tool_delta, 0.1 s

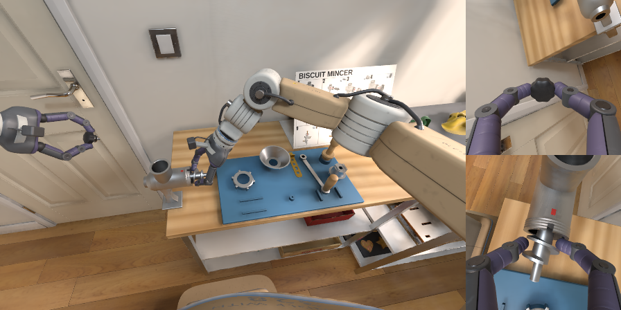R -106 448 315, -55 83 -11, -33 -9 94, 33, tips 0 -27 145, 0 23 145. L -369 328 344, 41 72 56, -8 64 -76, 23, tips 0 19 145, 0 -20 146. Base. Head -9 49. Camera 583, 0 75 66, 100 0 0

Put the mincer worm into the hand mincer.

R500500500500500500534t500485501i500520501 L500500500500500500485t500476489i500535482 B500500500 E501500
